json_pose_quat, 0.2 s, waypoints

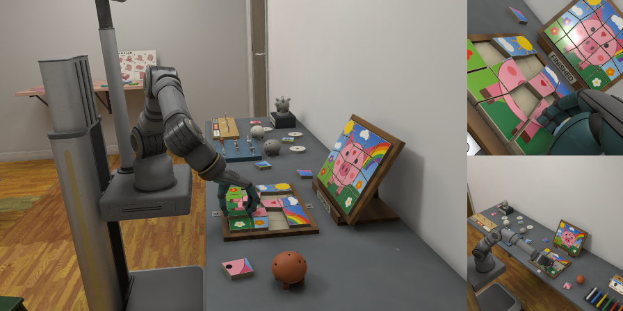R 309 -421 30, 0 1 -100, 99 12 0, 38, tips 14 13 105, 20 63 105, 5 63 105. Base. Camera 259 -1147 420, 6 94 -33, 100 -8 -5
{"arm": {"position": [0.309, -0.421, 0.030], "rotation": [0.004, -0.665, -0.747, -0.003], "gripper": 0.038, "thumb": [0.014, 0.013, 0.105], "index": [0.020, 0.063, 0.105], "middle": [0.005, 0.063, 0.105]}, "base": [0.000, 0.000, 0.000]}

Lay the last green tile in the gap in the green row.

{"arm": {"position": [0.309, -0.420, 0.030], "rotation": [0.004, -0.663, -0.748, -0.003], "gripper": 0.023, "thumb": [0.013, 0.015, 0.105], "index": [0.020, 0.062, 0.105], "middle": [0.005, 0.062, 0.106]}}
